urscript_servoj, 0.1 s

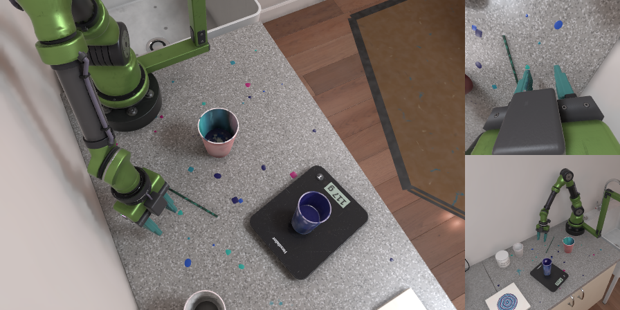R joints 26 15 12 136 26 23 -83, 328 -34 44, 26 17 -95, 55 -83 0, 46. Camera 580 -15 829, -37 21 -91, 44 90 2
servoj([0.4498, 0.2652, 0.2071, 2.3749, 0.4590, 0.3965, -1.4562])
rq_move(132)

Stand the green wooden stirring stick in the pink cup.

rq_move(130)
